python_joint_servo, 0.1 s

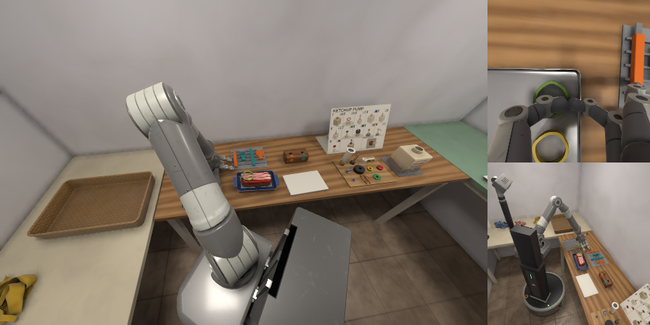R joints 23 37 -23 119 35 8 66, 449 -408 26, 17 -34 -92, -80 -59 8, 0, tips 0 -14 158, 30 110 169, 0 8 160, -30 116 164. Torso joints 755. Base. Head -62 48. Camera -23 87 802, 31 -59 -74, -88 -47 0
arm.servo_j([0.393, 0.648, -0.402, 2.073, 0.612, 0.143, 1.145])
arm.gripper.move(0.000)
arm.move_thumb(0.000, -0.014, 0.158)
arm.move_index(0.030, 0.110, 0.169)
arm.move_middle(0.000, 0.008, 0.160)
arm.move_ring(-0.030, 0.116, 0.164)
torso.move(0.755)
base.move(0.000, 0.000, 0.000)
head.move(-1.083, 0.836)

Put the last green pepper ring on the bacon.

arm.servo_j([0.344, 0.621, -0.459, 2.076, 0.587, 0.191, 1.150])
arm.move_thumb(0.000, -0.011, 0.156)
arm.move_index(0.030, 0.112, 0.167)
arm.move_middle(0.000, 0.004, 0.157)
arm.move_ring(-0.030, 0.108, 0.169)
